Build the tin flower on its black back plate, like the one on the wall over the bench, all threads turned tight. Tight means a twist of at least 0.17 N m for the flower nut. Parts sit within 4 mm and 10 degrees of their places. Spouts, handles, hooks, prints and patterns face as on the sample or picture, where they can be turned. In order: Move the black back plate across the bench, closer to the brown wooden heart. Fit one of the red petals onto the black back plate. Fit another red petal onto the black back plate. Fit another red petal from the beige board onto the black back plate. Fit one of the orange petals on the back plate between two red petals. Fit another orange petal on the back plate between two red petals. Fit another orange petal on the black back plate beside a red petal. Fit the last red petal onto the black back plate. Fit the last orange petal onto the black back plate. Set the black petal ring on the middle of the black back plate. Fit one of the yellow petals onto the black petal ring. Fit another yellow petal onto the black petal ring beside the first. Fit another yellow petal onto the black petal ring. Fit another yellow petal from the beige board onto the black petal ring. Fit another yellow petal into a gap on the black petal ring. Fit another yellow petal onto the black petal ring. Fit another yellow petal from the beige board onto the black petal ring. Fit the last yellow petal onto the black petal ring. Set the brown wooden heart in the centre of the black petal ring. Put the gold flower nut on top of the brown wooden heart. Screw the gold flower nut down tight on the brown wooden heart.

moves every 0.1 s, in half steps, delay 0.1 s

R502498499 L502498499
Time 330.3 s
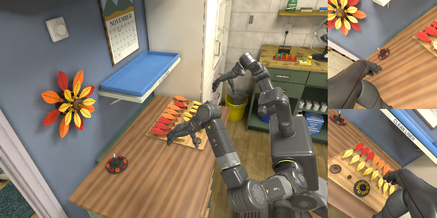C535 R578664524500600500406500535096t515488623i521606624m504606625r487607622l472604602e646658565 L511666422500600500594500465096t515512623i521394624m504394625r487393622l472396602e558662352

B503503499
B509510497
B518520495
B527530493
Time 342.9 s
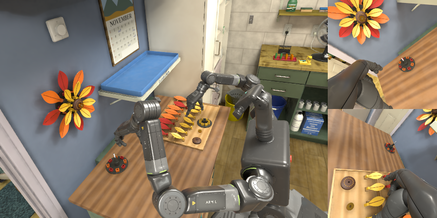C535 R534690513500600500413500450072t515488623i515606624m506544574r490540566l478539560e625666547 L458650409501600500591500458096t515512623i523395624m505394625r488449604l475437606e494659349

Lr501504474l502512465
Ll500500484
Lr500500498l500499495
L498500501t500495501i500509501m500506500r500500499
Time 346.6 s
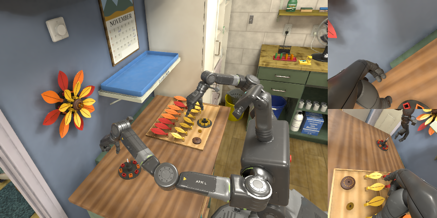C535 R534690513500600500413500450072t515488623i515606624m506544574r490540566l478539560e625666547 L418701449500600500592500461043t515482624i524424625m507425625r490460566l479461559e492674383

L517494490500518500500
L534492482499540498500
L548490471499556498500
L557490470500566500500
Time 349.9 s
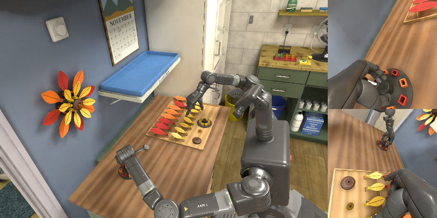C535 R534690513500600500413500450072t515488623i515606624m506544574r490540566l478539560e625666547 L438722440501600500546500411029t515475624i524432625m507433626r490460566l479461559e492695358

Lt500497500i500504500m500500499
Lt500501500i500504500
Lt500496499i500502499m499504499r500500499
Lt501486496i499506498m499509497r500500497l500500498
Lt501482495i499508497m499510497
Lr500500497l501500497
Li499508498r500500497
Lt501483495m500509497r500500497l501500498
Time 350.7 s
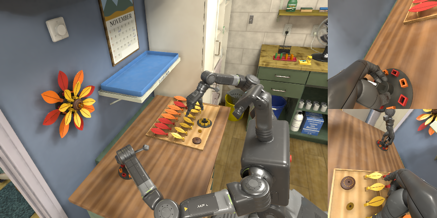C535 R534690513500600500413500450072t515488623i515606624m506544574r490540566l478539560e625666547 L438722440501600500546500411023t515472624i524435625m506434625r490460563l479461557e492695358

Li498509498r500500497l500500498
Lt501482495m500510497r500500497l500500498
Lm500510496l500500498
L503486498t502481494i499510497r500499497l500499498
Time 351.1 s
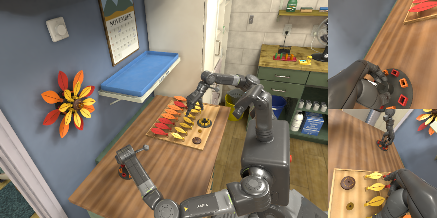C535 R534690513500600500413500450072t515488623i515606624m506544574r490540566l478539560e625666547 L438722440501600500546500411023t515472624i524435625m506434625r490460560l479461554e492695358

L512474499t502480494
L536464501500502500500t502479494m500511496l500499499
L561466504501506502500t502477492i498511496m499512495r499499499l500499499
L582472506500510500500e504498472
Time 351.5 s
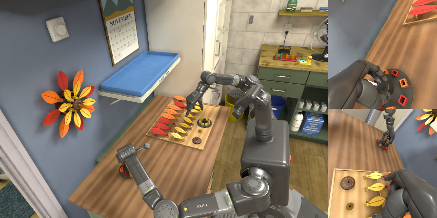C535 R534690513500600500413500450072t515488623i515606624m506544574r490540566l478539560e625666547 L441719440501600500545499411023t515472624i524435625m506434625r491459557l479460552e492694357

L592482506500514500500r499499499l500499499e504502472
L598488507500518500500r500498499e505506476
L599494505499518498500e506510481
L596494505499518498500e505508486
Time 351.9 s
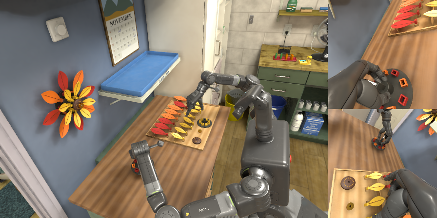C535 R534690513500600500413500450072t515488623i515606624m506544574r490540566l478539560e625666547 L459716442500600500536500407023t515472624i524435625m505434625r490458556l478458551e493695350

L598494507500518500500e504508489
L598496507500516500500e502508493
L599498505499516498500e502508496
L599502505500518497500e501508502
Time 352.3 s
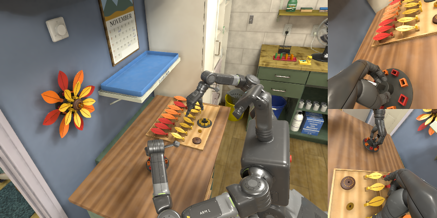C535 R534690513500600500413500450072t515488623i515606624m506544574r490540566l478539560e625666547 L479716443500600499525500403023t515472624i524435625m505434625r490457556l478458551e494696348

L595500506502518499500
L586504505500514500500
L578506504500508500500
L555512504499504498500
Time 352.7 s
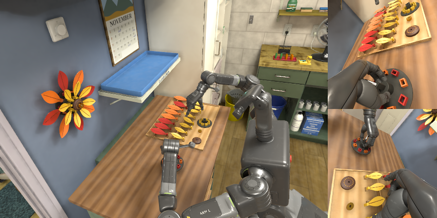C535 R534690513500600500413500450072t515488623i515606624m506544574r490540566l478539560e624666547 L499717445500600499513500401023t515472624i524435625m505434625r490457556l478458551e494698349

L533514500
L514508499
L506500498
hold
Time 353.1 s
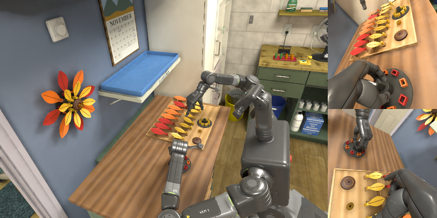C535 R534690513500600500413500450072t515488623i515606624m506544574r490540566l478539560e624666547 L507720445501600499512499401023t515472624i524435625m505434625r490457556l478458551e495700350

hold
L500496497503500500500t501478493m500513495
L500500497
L500504497503500500500
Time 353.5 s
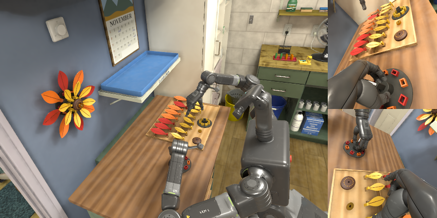C535 R534690513500600500413500450072t515488623i515606624m506544574r490540566l478539560e624666547 L507720445501600499512499401023t515472624i524435625m506434625r490457556l478458551e495700350

L500504497
L500504497
L502502499
L503500498
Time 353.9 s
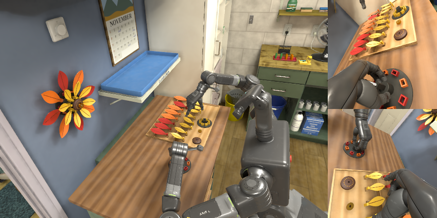C535 R534690513500600500413500450072t515488623i515606624m506544574r490540566l478539560e624666547 L507722445501600501512500401023t515472624i524435625m506435625r490457556l478458551e495701349

L503500498
L500502497
L500496497
hold
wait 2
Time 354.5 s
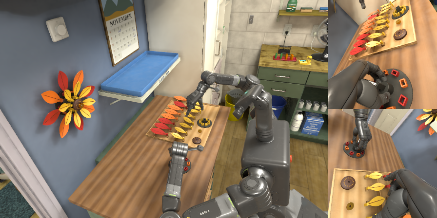C535 R534691513500600500413500450072t515488623i515606624m506544574r490540566l478539560e624666547 L507722445501600500512500401023t515472624i524435625m506435625r490457556l478458551e495702349

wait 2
L502498499t500481495i499509498m500510496
Lt500493498i499503499m500504498
Lt500501500i500499500m500499500
L500498497i500499500m500499500
Lt500501500i500498500m500498500
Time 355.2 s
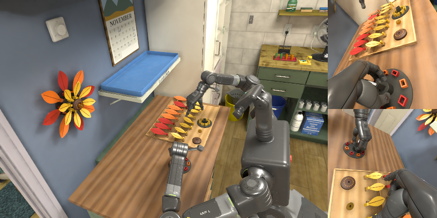C535 R534690513500600500413500450072t515488623i515606624m506544574r490540566l478539560e624666547 L507722445500600500512500401026t515474624i524434625m506433625r490457556l478458551e495702349

Lt500502500i500498500m500498500
Lt500505500i500495500m500495500r500500501l500500501
Lt500507500i500493500m500493500r500502504l500501504
Lr500501503l500501503
Lr500502506l501502505
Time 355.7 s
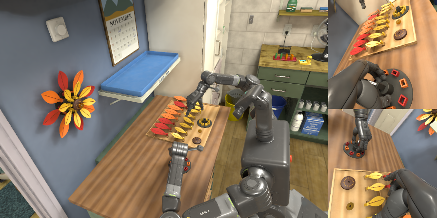C535 R534690513500600500413500450072t515488623i515606624m506544574r490540566l478539560e624666547 L507722445500600501512500401038t515480624i524427625m506426625r490458559l478459553e495702349

Lr500500504l500500503
Li500499500r500500504l500500503
Lr500500502l500500502
Lr500500502
L500494497m501500500
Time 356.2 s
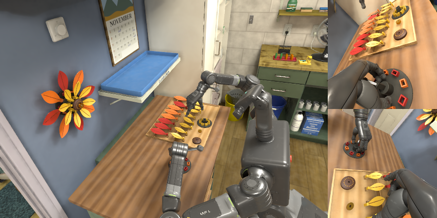C535 R534690513500600500413500450072t515488623i515606624m506544574r490540566l478539560e624666547 L507722445500600501512500401042t515482624i524425625m506425625r490459564l478460558e495702349

L502482499r500501501l501500501
L502464499r500501501
L503440498l501501501
L499422496t500498500i500501500m500502500
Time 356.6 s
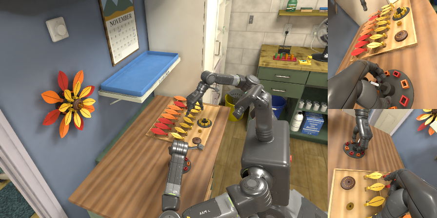C535 R534690513500600500413500450072t515488623i515606624m506544574r490540566l478539560e624666547 L507719445500600501512501401042t515482624i524425625m507425625r490460566l479460559e495700349

L485412484t500495500i500504500m500505500
L468420467502498496500m500505500
L441454442507490490500t500496500i500504500m500505500
L419494423511484484500t500497500i500504500m500504500
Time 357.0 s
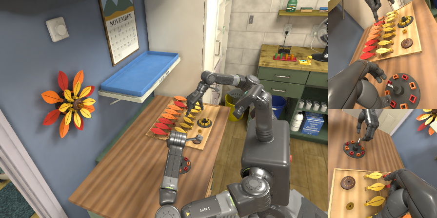C535 R534690513500600500413500450072t515488623i515606624m506544574r490540566l478539560e624666547 L504703442501600501512501401035t515478624i524428625m507429625r490460566l479461560e493691350

L407520413514478482500t500497500i500504500
L404528412516476481500t501495499i500502500m500503499
L407532413518478481500t500500501m499500500
L411534415518478481500t500497500i500501500m500502500e548512421
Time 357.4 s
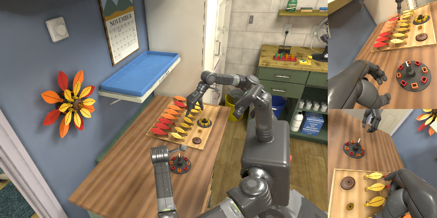C535 R534690513500600500413500450072t515488623i515606624m506544574r490540566l478539560e624666547 L486704426513599512527508404027t515474624i524432625m507433625r490460566l479461560e500696330

L421534425516480485500t501490498i499506499m500505499r500500498l500500498
L434532435513482488500t500500499i500500501m500499500r500500501l500499500
L452530453510486490500t500503501i500498501r500500501l500500501
L471524472508490494500l500500501
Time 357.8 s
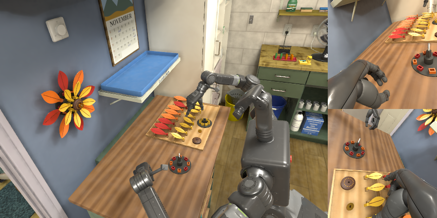C535 R534690513500600500413500450072t515488623i515606624m506544574r490540566l478539560e624666547 L469711411522594526541515410018t516468623i523435625m506436625r490460565l479461559e509698317

L488516487i500499500
Lt500501500
hold
hold
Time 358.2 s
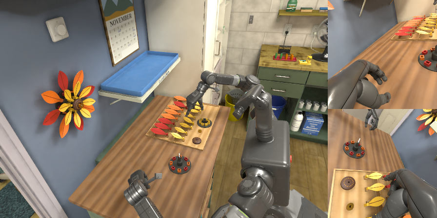C535 R534690513500600500413500450072t515488623i515606624m506544574r490540566l478539560e624666547 L465715407523592530546517413026t515474625i524432626m506433625r490460566l479461560e511699314

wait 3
L501498502
hold
hold
L503498500
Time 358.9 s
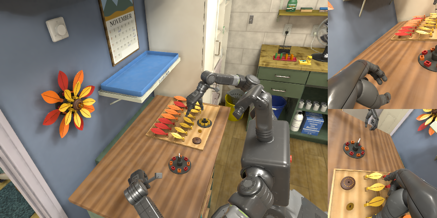C535 R534690513500600500413500450072t515488623i515606624m506544574r490540566l478539560e624666547 L465715407523593530546517413027t515474624i524432626m506433625r490460566l479461560e511699315

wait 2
R499500498500498500500t500505501i500496501
R493502498500496500500t500510502i500490502
R488504497500494500500t500512501i500488501
R484506495500492500500t500513500i500487500
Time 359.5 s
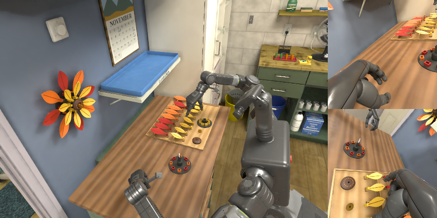C535 R533691513500600500414500449064t515493624i515600625m506544574r490540566l478539560e624666547 L465715407523593530546517413027t515474624i524432626m506433625r490460566l479461560e511699315

R480508493500490500500t500510500i500489500
R477510492500488500500t500511500i500488500
R474512492500488500500t500512500i500488500
R470512490500486500500t500511500i500488500
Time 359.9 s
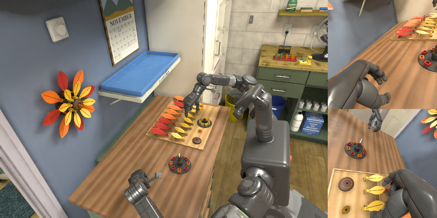C535 R529693512500600500418500443041t515508625i515584626m506544574r490540566l478539560e619666547 L465715408523593530546517413027t515474624i524432626m506433625r490460566l479461560e511699315

R464516489500484500500t500509500i500488500
R462516489501482502500t500509500i500488500
R460520490501480502500t500509500i500495500
R459520488500480500500i500497500
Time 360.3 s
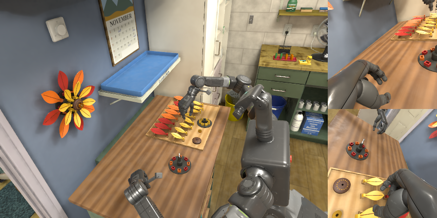C535 R521696510500600500425500434020t515520625i515568626m506544574r490540566l478539560e610666547 L465715407523593530546517413027t515474624i524432626m506433625r490460566l479461560e511699315

R456522488500478500500t500508498i501489497m500500499r500500499l501500499
R456520488500478500500t500502500i500497500m499500500e443502488
R456520488500480500500t500504499i500497499m499500500e444500485
R456520488500480500500t501514496i502489496m500500498r500501498l500500498
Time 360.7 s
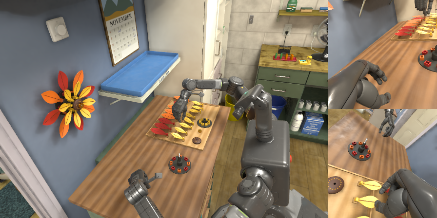C535 R512701507500600500436500423007t515529624i516560624m506544574r490540566l479539559e599667545 L465715407523593530546517413027t515474624i524432626m506433625r490460566l479461560e511699315

R456522488501480502500t500501500i500501500m501500500r500501500l500500501
R458522487501478502500t500505499i500496499m500500499r500500499l500500499
R459522488500480500500t499493502i498509503m500500502r500500501l500500501
R463520490500484500500m500500501
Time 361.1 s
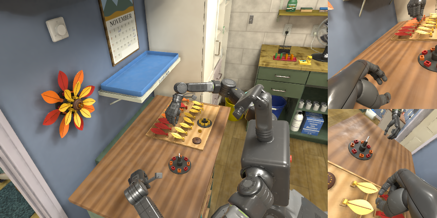C535 R502706505500600501448501414001t516535623i516557624m506544573r490540565l479539559e587668541 L465715407523593530546517413027t515474624i524432626m506433625r490460566l479461560e511699315

R467520492500486500500
R471518492500490500500
R474516492501494502500
R478514494501496502500
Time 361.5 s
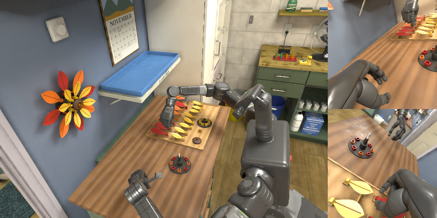C535 R495711503501600500457501409008t515530624i515563625m506544574r490540566l479539560e577671537 L465715407523593530546517413027t515474624i524432626m506433625r490460566l479461560e511699315

R484514495
R488512497498498501500
R494510499
R499508498
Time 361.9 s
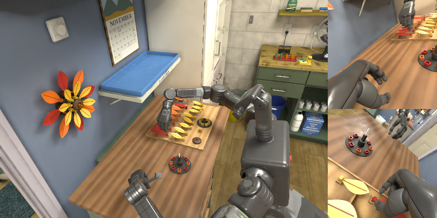C535 R490714502501600500459501409008t515530624i515563626m506544574r490540566l479539560e573673534 L465715407523593530546517413027t515474624i524432626m506433625r490460566l479461560e511699315

hold
R503500500
hold
hold
hold
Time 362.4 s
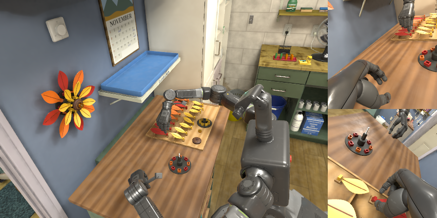C535 R490715502500600500460500408008t515530624i515563626m506544574r490540566l479539560e573674534 L465715407523593530546517413027t515474624i524432626m506433625r490460566l479461560e511699315

hold
hold
R502498503
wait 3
R503508500e499496498
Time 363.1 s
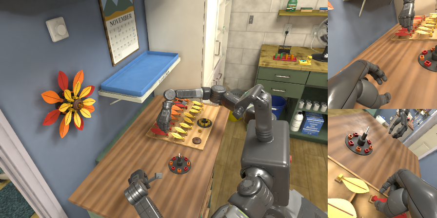C535 R490715502500600500460500408008t515530624i515563626m506544574r490540566l479539560e573674534 L465715407523593530546517413027t515474624i524432626m506433625r490460566l479461560e511699315

R504516499e497502500
R504522499
R503526500
R501520502500500500500
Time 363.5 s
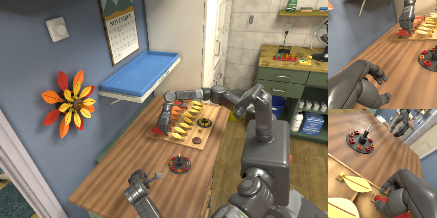C535 R490719502500600500460500408008t515530624i515563626m506544574r490540566l479539560e573674534 L465715407523593530546517413027t515474624i524432626m506433625r490460566l479461560e511699315

R503512500
hold
hold
R503498500
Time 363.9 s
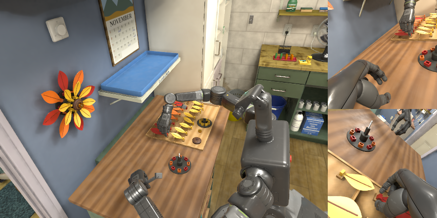C535 R490722502500600500460500408008t515530624i515563626m506544574r490540566l479539560e573676534 L465715407523593530546517413027t515474624i524432626m506433625r490460566l479461560e511699315

Rt500505500i500495500
hold
Ri501494500
Rt500504500i501494500
Rt500499500i500498499
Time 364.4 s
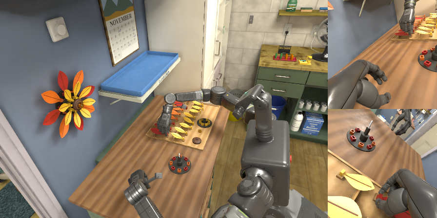C535 R490722502501600500460500408002t515534624i516559626m506544574r490540566l479539560e573676534 L465715407523593530546517413027t515474624i524432626m506433625r490460566l479461560e511699315

Rt501505498i501494497m500500499l500500499
Rt501510497i502489496m500500497r500500497l500500497
Rt501515495i502486495l501500497
Rm500500497r500500497
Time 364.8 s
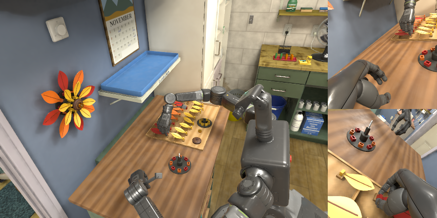C535 R490722502501600500460500408000t515535624i516557625m506544572r490540564l479539558e573676534 L465715407523593530546517413027t515474624i524432626m506433625r490460566l479461560e511699315

Rm500500497r500500497l501501498
Rt502513496m500500497l500500498
Rm500500497r500500497l500500498
Rm500500497r499500497l500500498
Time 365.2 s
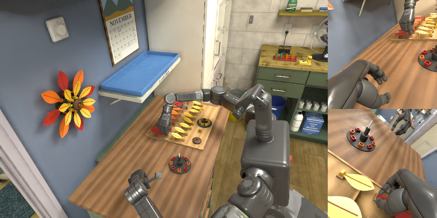C535 R490722502501600500460500408000t515535624i516557625m506544569r491540561l479539555e573676534 L465715407523593530546517413027t515474624i524432626m506433625r490460566l479461560e511699315

R503496500
R503480500m500500497r500501498l500501498
R504462495
R509454466501506502500m500500497r500501498
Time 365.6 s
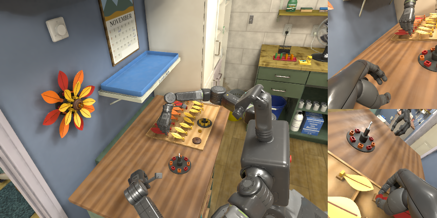C535 R490720502501600500460500408000t515535624i516557625m507544565r490541558l479540552e573676534 L465715407523593530546517413027t515474624i524432626m506433625r490460566l479461560e511699315

R516456431502514503500e508468504
R522468403505526506500m500501498r499501499l500501499e519464508
R525480386504538509500e516458505
R527490377506542511500e504452495
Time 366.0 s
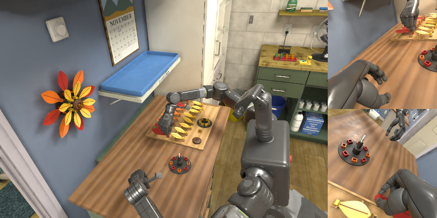C535 R493713487498600503448502415000t515535624i516557625m507545563r490542556l478541551e575670535 L465715407523593530546517413027t515474624i524432626m506433625r490460566l479461560e511699315

R526494378504542509500e487442480
R526500385503536508500
R523506400505528506500
R518514427502518503500
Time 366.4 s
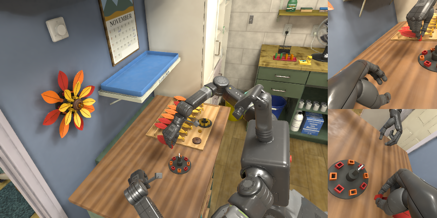C535 R498712462493599509427501432001t515535624i516557625m507545562r490542556l478541551e574658532 L465715407523593530546517413027t515474624i524432626m506433625r490460566l479461560e511699315

R510518457
R507512482
R505504496
L503496500
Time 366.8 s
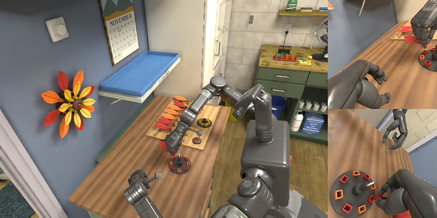C535 R499715454493599510423501436001t515535624i516557625m507545562r490542556l478541551e569655527 L465715407523593530546517413027t515474624i524432626m506433625r490460566l479461560e511699315

hold
hold
R501500502500502500500
R501504502
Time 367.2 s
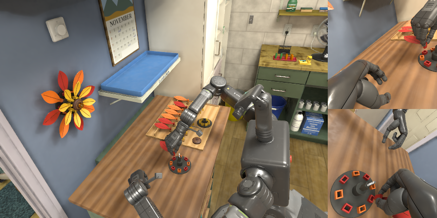C535 R499715454493599510423500436001t515535624i516557625m507545562r490542556l478541551e569655527 L465715407523593530546517413027t515474624i524432626m506433625r490460566l479461560e511699315

R503506500500502503500
R503506500500502503500
R503506500498502501500
R501508502
